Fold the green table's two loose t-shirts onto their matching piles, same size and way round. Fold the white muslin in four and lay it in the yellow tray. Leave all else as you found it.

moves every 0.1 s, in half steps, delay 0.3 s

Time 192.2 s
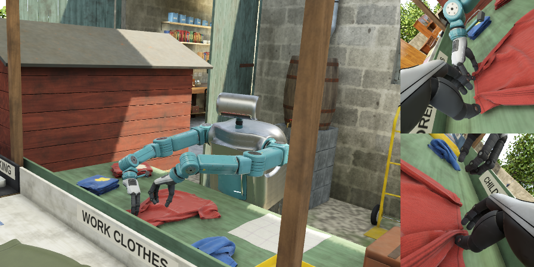C512 R438676654505598480527479406024t515527624i521566625m504566625e457628749 L467656637492600504589509456033t515477624i521429626m504429625e557614647

R494456515m500502500e481470520 L543500511500512500500
R492456515i500501500 L543502511502514500500
R492458515 L541500510502512499500
R496476509 L526500504500506498500e522494493
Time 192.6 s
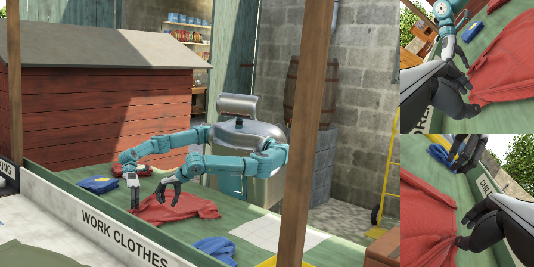C512 R437668657505598480527479406028t515526624i521568625m504568625e454625753 L475656639492600504586509450033t515477624i521429626m504429625e564615644

hold
R500500500 L500500500500502500500
hold
hold
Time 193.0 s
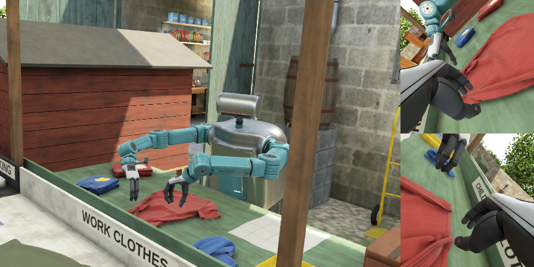C512 R436661659505598480527479406029t515525624i521569625m504569625e451620756 L481656640493600504582508444033t515477624i521429626m504429625e571615641

R513500538502496500500 L525500516500502500500
R528500579502490500500t500499500 L548500530500506500500
R533498599502486500500 L559498537500508500500
R536500597504486501500e461492600 L557502537500508498500
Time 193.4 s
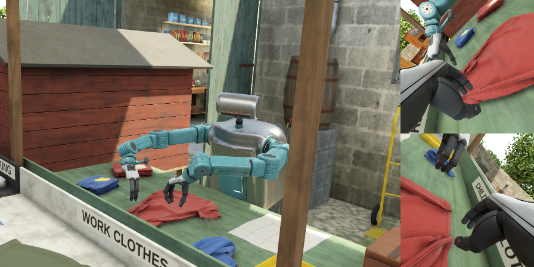C512 R436661660506598480527479406029t515525624i521569625m504569625e451620756 L482656641493600505582509443033t515477624i521429626m504429625e571614641

R535502593504486501500e472490590 L555504534500508498500e554494491
R531502592504484501500i500501500e479494583 L553504536500508500500e551494494
R530500588504484501500 L551502535500508500500
R529502583504486501500 L550506531500508498500
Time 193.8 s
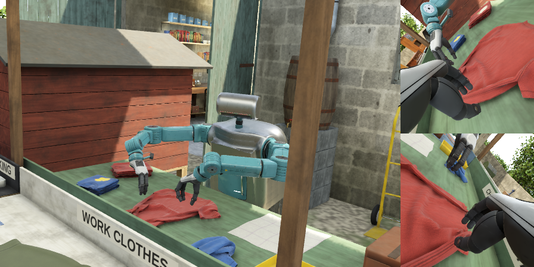C512 R443661680506598482536482409030t515525624i521569625m504569625e441620777 L494657648493600505579508439033t515477624i521429626m504429625e584615638

R528502579504486501500 L547506528500508498500
R527502575504484501500t501499500m500501500 L544506529500508498500
R524502570504484501500 L541506527500508498500
R523502565504486501500e503494548 L539508524500508498500
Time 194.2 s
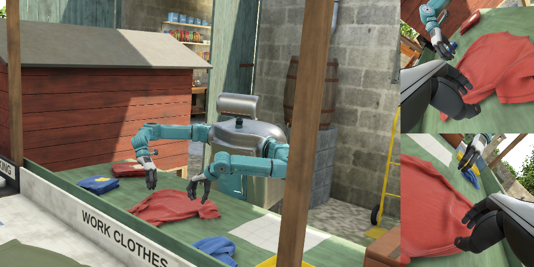C512 R450662698506599485546484412030t515525624i521570625m504569625e437619794 L505658655494600505575508434033t515477624i521429626m504429625e595614637

R521502559504486501500 L535508523500510500500
R520502554504486501500 L532508520500510500500
R519502550504486501500 L529508517500508498500e520496503
R516502543504486501500 L527510517500508498500
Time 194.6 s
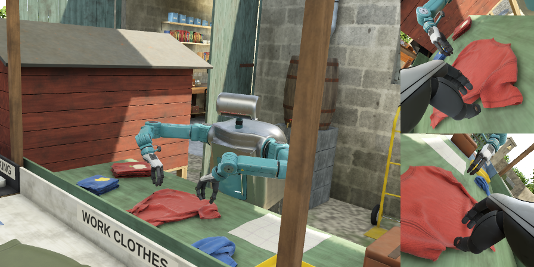C512 R455662713506599488555487418031t515524624i521570625m504570626e438619807 L514659661495600505571507430033t515477624i521429626m504429625e602615637

R513504538504486501500 L523510516498508500500
R511504531504486501500t500499500i500501500m500501500 L519512513499508498500
R510504527504486501500 L516512510500508498500
R507504520504486501500 L512512509500508500500
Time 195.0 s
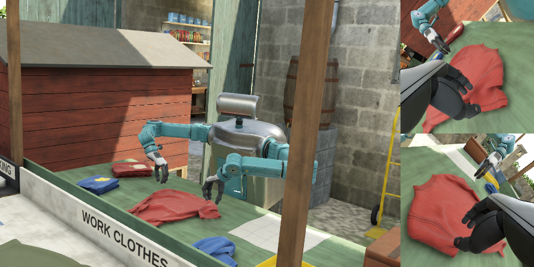C512 R459662724506599491564489424031t515524624i521570625m504570626e439619815 L521661665495600505566506425033t515477624i521429626m504429625e607615638

R505504514504486501500 L509512506500508500500
R502504509504486501500 L505514503500508500500
R501512504 L502518500
R502522500 L500524500
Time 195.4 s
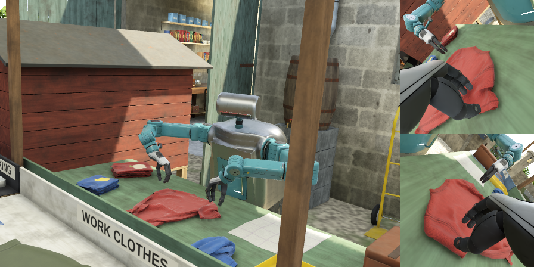C512 R461663729506600494571492431033t515523624i521571625m504571626e439619817 L524664667496600504562506422033t515477624i521429626m504429625e609617638

R500534500 L500534500
R500544500 L500542500
R500548500 L500544500
R500546500e499508494 L500540500
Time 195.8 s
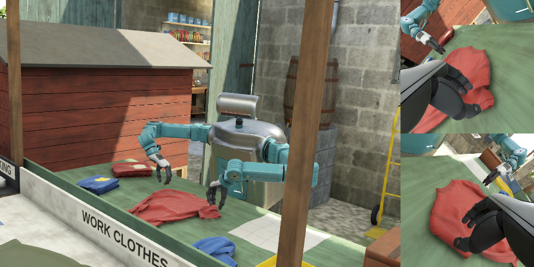C512 R461667730506600495575493434033t515523624i521571625m504571626e439620816 L524668667496600504560506420033t515477624i521429626m504429625e609618638

R500538500e499506496 L502532500
R500526500t500501500i500498500m500498500 L500522500t500499500i500502500m500502500e496500499
R500514500t500504499m500498499 L500512500t500495499i500503499e498498500
R500504500498500500500t500502500m500498500 Lt500492499i499505499
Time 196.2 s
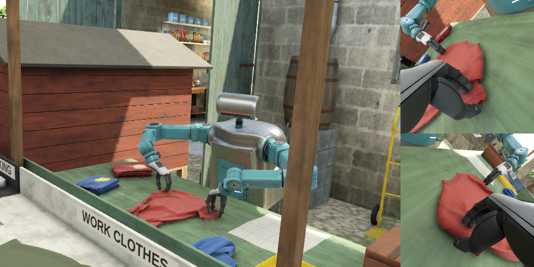C512 R461677730506600496575493434033t515523624i521571625m504571626e439623816 L525677667496600505560506420033t515477624i521429626m504429625e609622638

R500504498499498498500t500502500i500498500 L500504502502500500500t501487497i499508498m500503499
R500504498499498498500t500507499i500495499m500498500 L498504501504500501500t501485496i499509498m500505498
R502504499499500498500t501515497i500491498m500495499 L498502501503500503500t502482495i500511497m500507498
R502504499497500497500t501517496i500489497m500494498 L498500501t501487496i500509498
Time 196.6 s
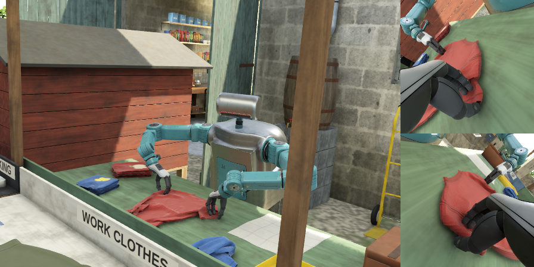C512 R461679730506600494575492434030t515524624i521569625m504569625e439624816 L525679667496600504560506420026t515473624i521433625m504431625e608622638

R502502499497500497500t502519494i499487496m501492498 L499500504501500502500m500504500
R502502499t501516494i499488496m501493498 L497500503504500501500t500495499i500505499m500503500
R503502497499500498500t501510497i500492498m500495499 L497500503504500501500t500496499
R503500497499500498500m500496499 L497500503i500505499m500502500
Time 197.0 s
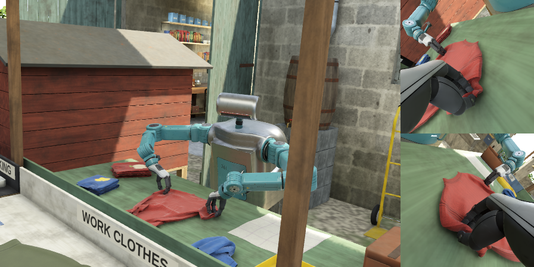C512 R462679729508599493575489435008t516539621i521560623m504564624e439625816 L524680668495600506559508420003t517458620i521442623m504438623e608623638

R503500497499500498500t501509497i500492498 L497500503501500502500t500497499m500502500
R503502497497500497500m500497500 L497500503t500495499i500506499m500502500
R503502497497500497500t500508497m500497500 L497500503501500502500t500494499i500507498m500502500
R502500499499500498500t500510496i499491497m500497500 L497500503503500503500t501491497i499508497m500503499
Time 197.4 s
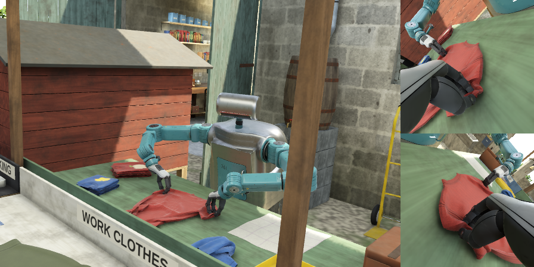C512 R462679729510599492575487435000t517542621i521557623m504558623e439625816 L524679669494599508559510420001t516457620i521443624m504440623e608623638

R502500499499500498500i499490497m500497499 Lt501490496i499509496m500503499
R503502497499500498500t501513495i499489496m500496499 L500502502502500500500t501488495i499511496m500504499
R503502497499500498500t501517493i500487495m500495498 L499502504502500500500t502486494i499513495
R502502499499500498500i500486495 L498500501503500503500t502484493i499514495m500504499
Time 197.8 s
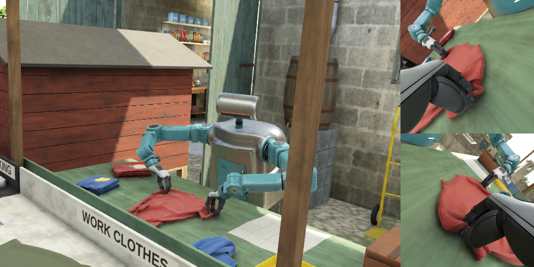C512 R463679728512599490574485435000t517542621i521557624m504556623e440626816 L523679670492599510559513420000t516457621i521443624m504443623e608624638

R502502499497500497500t502518492m500495498 L498500501t502483493i500515494
Ri498485494 Lt503482492m501504498
Rt502519492m500495499 L500500500502500500500i499516493m501504498
Ri498485494 Lm501505499
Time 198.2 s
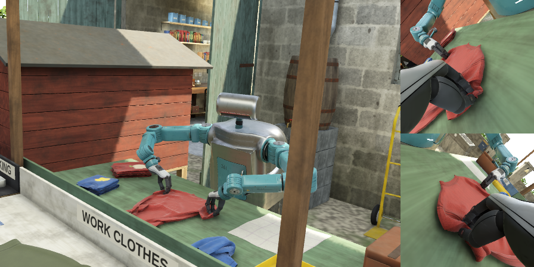C512 R464679728513598488574482435000t517542622i522556624m504555623e440627816 L523679670491599512559515421000t515456621i520443624m504445623e609624638

Rm501495498 Lt502482492
Rt503520491i500483493m501494497 Li500517493m500505498
hold
Li501518493
